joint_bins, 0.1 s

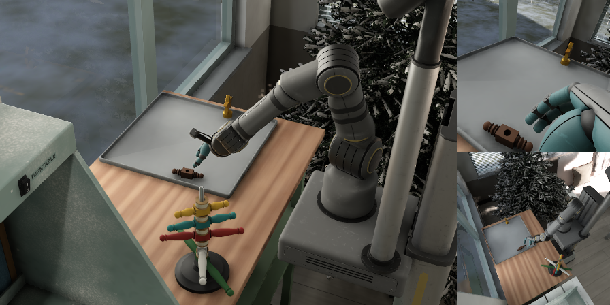R joints -73 16 -56 134 117 -29 -12, 459 22 97, 52 16 -84, 17 -98 -8, 35, tips 12 16 104, 18 63 105, 3 63 105. Torso joints 570. Base. Camera -125 1257 1149, 30 -74 -60, -92 -39 2

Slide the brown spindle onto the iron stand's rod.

132 140 129 125 129 137 132 111 128 128 128 128 128 128 128 128 128 128 128 128 128
